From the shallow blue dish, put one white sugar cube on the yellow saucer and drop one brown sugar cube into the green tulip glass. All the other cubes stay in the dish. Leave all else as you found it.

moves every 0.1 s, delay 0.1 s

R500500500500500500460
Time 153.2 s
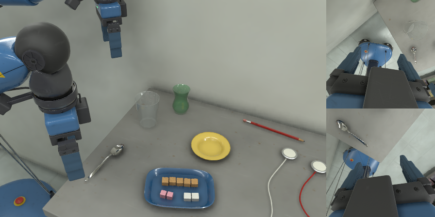C539 R458611350500600500534500406094e382576354 L466599440500600500534500406094e389561449

R507498500500501498460
R518496500500504496460
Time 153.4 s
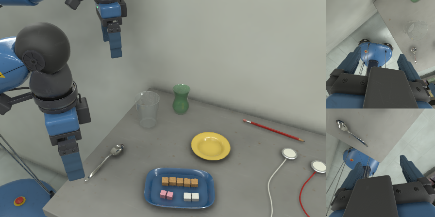C539 R458611350500600500534500406094e382576354 L466599440500600500534500406094e389561449

R531495501500506497500
R541493502500508498460
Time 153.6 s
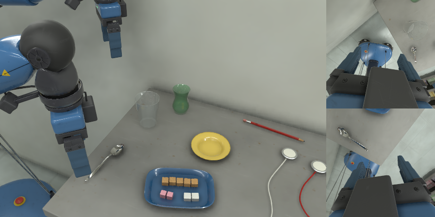C539 R463610350503600500530499405075e384576353 L466599440500600500534500406094e389561449

R548492501500510500460
R549491501501510501471
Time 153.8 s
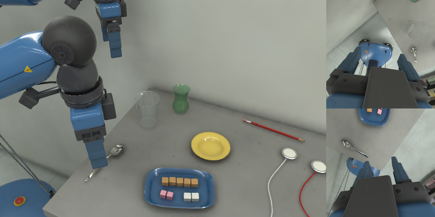C539 R473608350504600500524499403047e392575353 L466599440500600500534500406094e389561449

R548491502501509501500
R547491502500509502500
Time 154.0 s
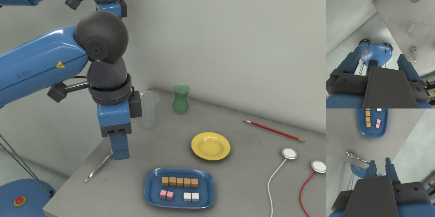C539 R484606351503600500516500401025e403572353 L466599440500600500534500406094e389561449

R547491501500510502500 L499499500
R548491501500510501500
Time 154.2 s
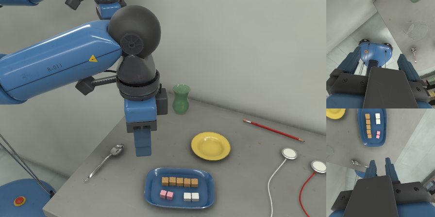C539 R495605351501600500509500400025e414568353 L466599440500600500534500406094e389561449

R543492501500509500500
R535493501500507500500
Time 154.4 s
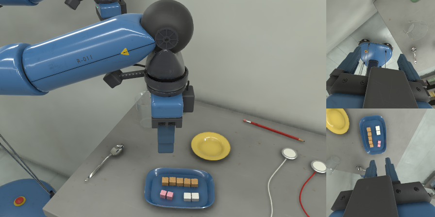C539 R505603351500600500502500400025e425562353 L466599440500600500534500406094e389561449

R522495500500504499500
R509497500
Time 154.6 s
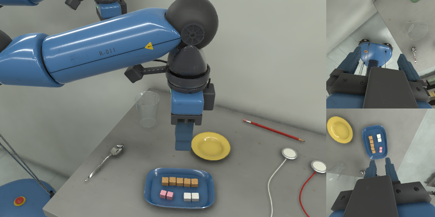C539 R512602352499600500497500400025e432557353 L466599440500600500534500406094e389561449

hold
hold
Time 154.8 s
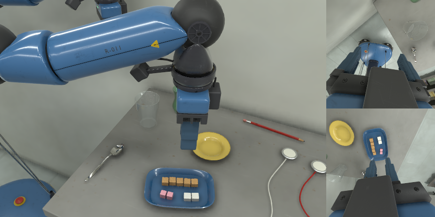C539 R513601352500600500496500400025e434556353 L466599440500600500534500406094e389561449

R499500500500500500500
R500502500 L500502500
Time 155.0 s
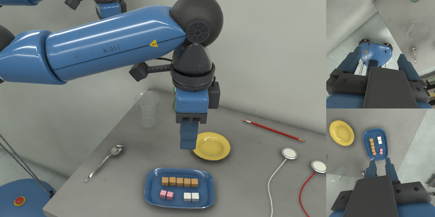C539 R513601352500600500497500400025e434556353 L466599440500600500534500406094e389561449

R500507500e500507500 L500507500e500507500
R500514500e500516500 L500514500e500516500
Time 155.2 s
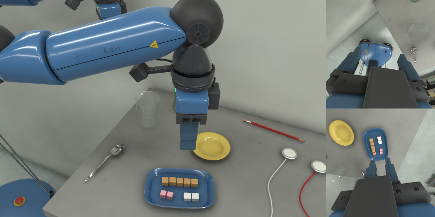C539 R513602352500600500496500400025e434556353 L466599440500600500534500406094e389561449

R499520500e500521500 L500520500e500521500
R500524500e499521500 L500525500e499521500
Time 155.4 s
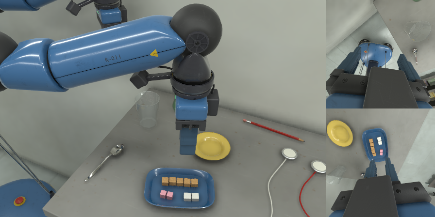C539 R513606352500600500496500400025e434559353 L466603440500600500534500406094e389565449

R500524500e499520500 L500525500e499521500
R500521500e500520500 L500521500e499520500
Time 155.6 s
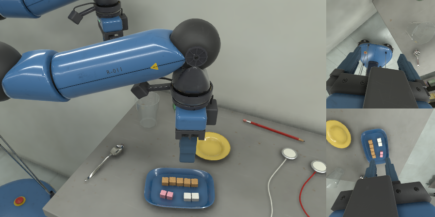C539 R513612352500600500497500400025e434564353 L466609440500600500534500406094e389569449

R500519500e500520500 L499518500e500520500
R500519500e500520500 L499519500e500520500
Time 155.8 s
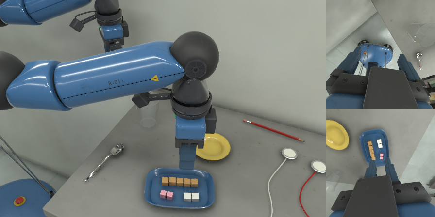C539 R513616352500600500497500400025e434568353 L466614440500600500534500406094e389574449

R499520500e500520500 L500521500e500520500
R499519500e500520500 L500520500e500520500
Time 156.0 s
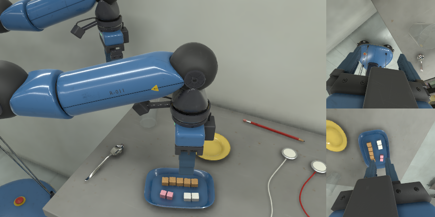C539 R513621352500600500497500400025e434573353 L466618440500600500534500406094e389578449

R500519500e500520500 L500519500e500520500
R500520500e500520500 L500519500e500520500
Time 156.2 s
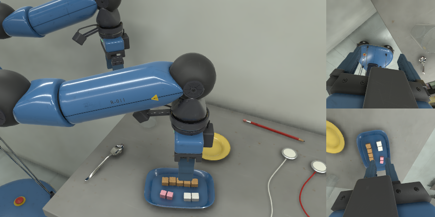C539 R513625352500600500497500400025e434577353 L466623440500600500534500406094e389583449

R500519500e500520500 L500518500e500520500
R500516500e500520500 L499516500e501520500
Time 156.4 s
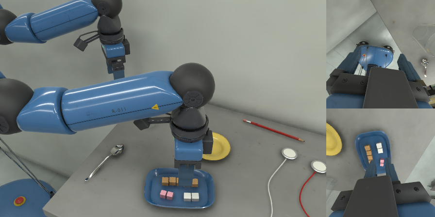C539 R513630352500600500497500400025e434582353 L466627440500600500534500406094e389587449

R500511500e501517500 L499511500e501517500
Re501509500 L500505500e501509500
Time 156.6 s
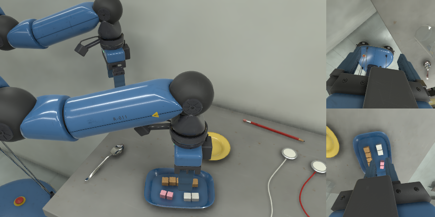C539 R513633352500600500497500400025e434586353 L466631440500600500534500406094e389592449

hold
hold
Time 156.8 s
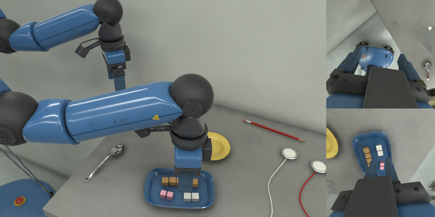C539 R513634352500600500497500400025e434589353 L466631440500600500534500406094e389594449

hold
hold
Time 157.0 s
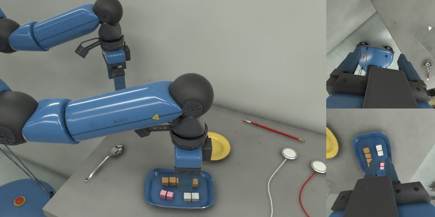C539 R513634352500600500497500400025e434588353 L466631440500600500534500406094e389594449

R499511500500501500500
R499521500
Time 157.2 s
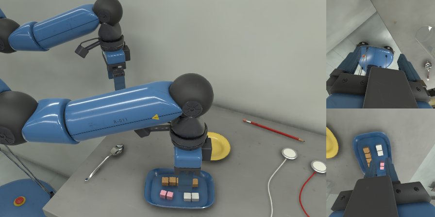C539 R513634352500600500496500400025e434588353 L466631440500600500534500406094e389594449

R498523500
R499519500
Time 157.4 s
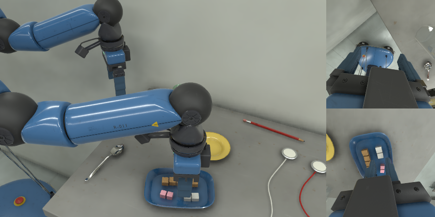C539 R513640352500600500496500400025e434589353 L466631440500600500534500406094e389594449

R499516500
R500512500
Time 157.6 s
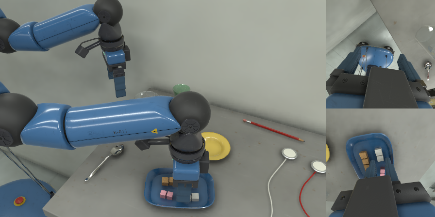C539 R513644352500600500496500400025e433589353 L466631440500600500534500406094e389594449

R500507500
hold
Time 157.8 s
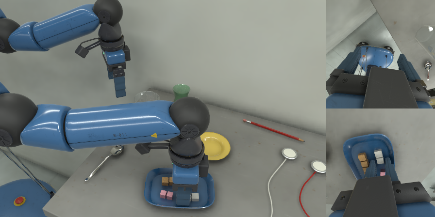C539 R513646352500600500496500400025e433590353 L466631440500600500534500406094e389594449

hold
R499500500500500500475
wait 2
R500499500
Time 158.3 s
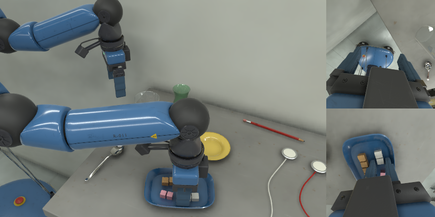C539 R513646352500600500496500400025e433590353 L466631440500600500534500406094e389594449

hold
hold
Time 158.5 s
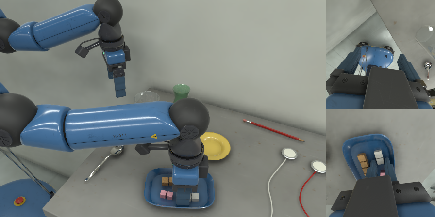C539 R513646352500600500496500400015e433590353 L466631440500600500534500406094e389594449

hold
hold
R500485500
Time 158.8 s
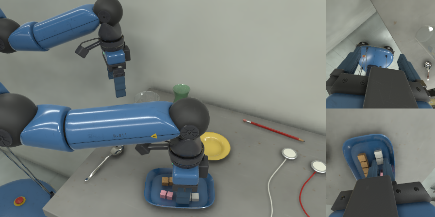C539 R513646352500600500496500400015e433590353 L466631440500600500534500406094e389594449

R502471504
R510473520501500498500
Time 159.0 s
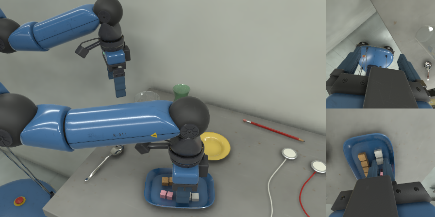C539 R513644352500600500496500400015e433590353 L466631440500600500534500406094e389594449

R518483538501500496500
R523492547501500495500
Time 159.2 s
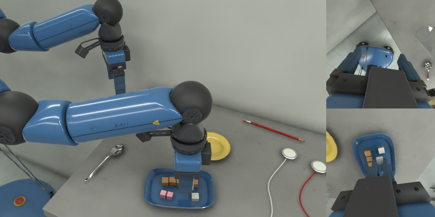C539 R515637355501600501496501400015e434588354 L466631440500600500534500406094e389594449

R524499550501500495500
R524503550502500495500
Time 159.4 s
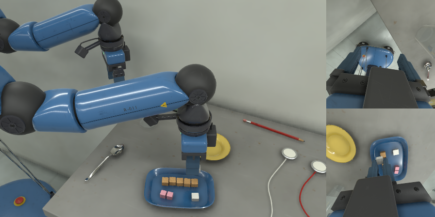C539 R519636366505600501496501400015e437586359 L466631440500600500534500406094e389594449

R523505548502500495500
R520506541502500495500
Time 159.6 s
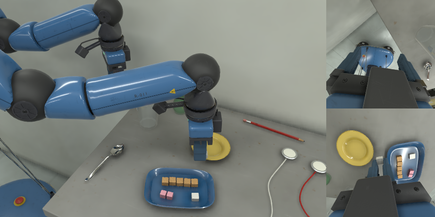C539 R525636377508600502496502400015e441582364 L466631440500600500534500406094e389594449

R515506532501500496500
R508504517
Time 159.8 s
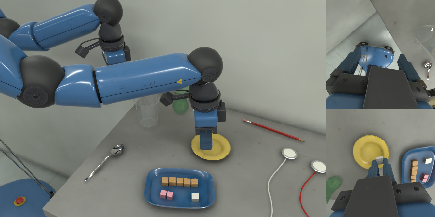C539 R529638386511599503496503400015e444577368 L466631440500600500534500406094e389594449

R503501505
R500500500501500499500
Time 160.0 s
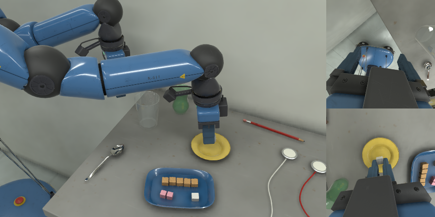C539 R531639391513599503496504400015e446575370 L466631440500600500534500406094e389594449

hold
hold
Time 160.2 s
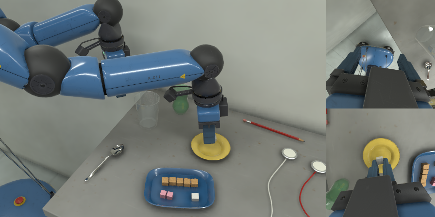C539 R531639391514599504496504400015e446575370 L466631440500600500534500406094e389594449

R500509499499500500500
R500517499
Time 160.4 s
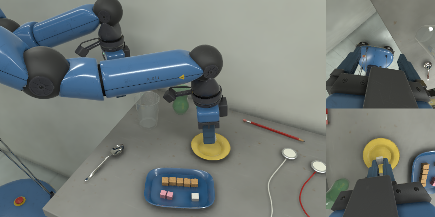C539 R531639391514599504496505400015e446575370 L466631440500600500534500406094e389594449

R500515500
R500510500500501500510
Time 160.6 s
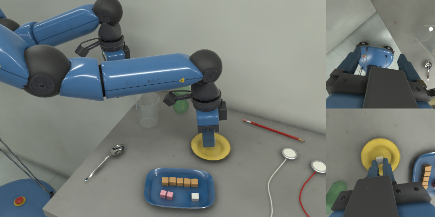C539 R531643391514599503496504400015e446574370 L466631440500600500534500406094e389594449

R500505500
hold
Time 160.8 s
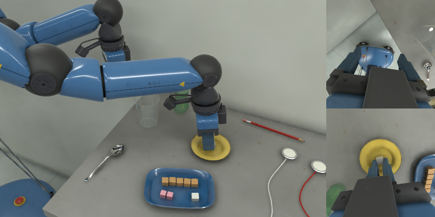C539 R531645391513599503495504400015e447574371 L466631440500600500534500406094e389594449

hold
hold
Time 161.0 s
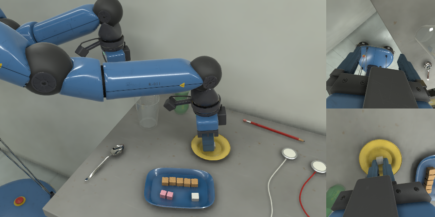C539 R532645391514599503495504400015e447574371 L466631440500600500534500406094e389594449

hold
hold
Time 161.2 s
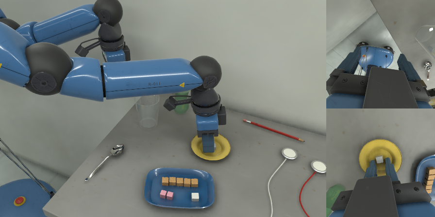C539 R531645391514599503495504400025e447574371 L466631440500600500534500406094e389594449

hold
R499486499
R495473496
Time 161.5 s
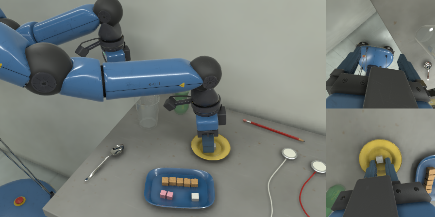C539 R531645391514599503495504400025e447574371 L466631440500600500534500406094e389594449

R483473484499500502500
R469481472499500505500
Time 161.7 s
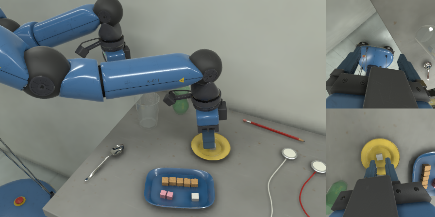C539 R531640390514599503495504400025e445576370 L466631440500600500534500406094e389594449

R462488466499500505500
R460493464499500505500
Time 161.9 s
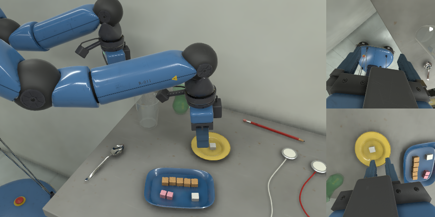C539 R524635384511599502495503400025e440582367 L466631440500600500534500406094e389594449

R460498463499500506500
R461500464499500506500
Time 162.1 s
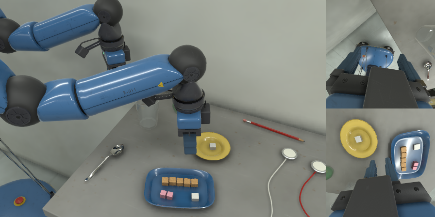C539 R516633376508600501495502400025e434588363 L466631440500600500534500406094e389594449

R466503470499500505500
R474505477499500504500
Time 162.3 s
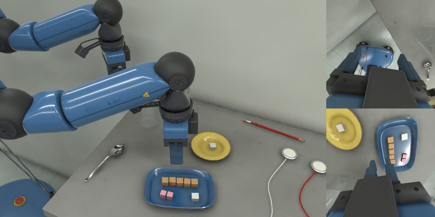C539 R508633368504600501495501400025e428593359 L466631440500600500534500406094e389594449

R485504487499500503500
hold
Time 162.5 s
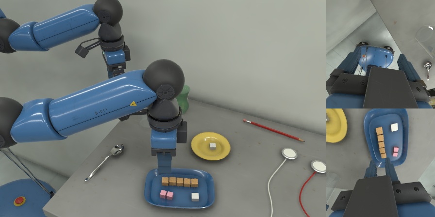C539 R502634363501600501495501400025e424596357 L466631440500600500534500406094e389594449

hold
hold
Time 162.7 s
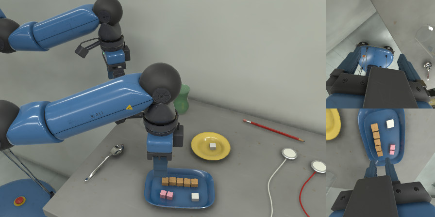C539 R500635362500600500495500400025e423596357 L466631440500600500534500406094e389594449

R499509500500502500500
R499519500500503500500
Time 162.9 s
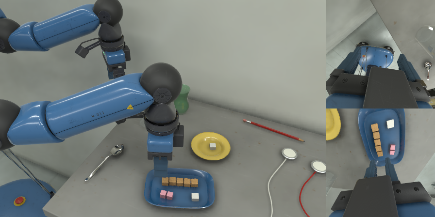C539 R501635362500600500495500400025e423596357 L466631440500600500534500406094e389594449

R499520500500502500500
R500516501
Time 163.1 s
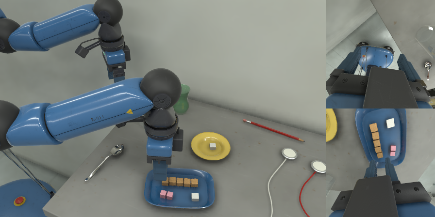C539 R500639362500600500492500400025e422597357 L466631440500600500534500406094e389594449

R500514501
R500512500
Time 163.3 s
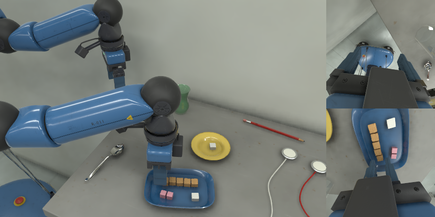C539 R500643362500600500492500400025e422597357 L466631440500600500534500406094e389594449

hold
hold
